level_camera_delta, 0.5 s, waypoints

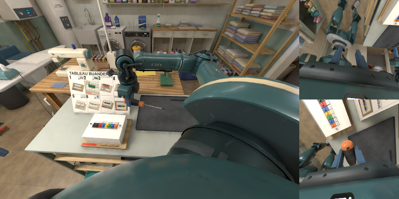R -94 366 364, -4 100 4, 23 -3 97, 33. L -315 230 56, 61 77 -17, 28 0 96, 40. Base. Head -45 44. Camera 625, 0 70 72, 100 0 0

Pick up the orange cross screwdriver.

R478473478519585517468 L552560571444452448500
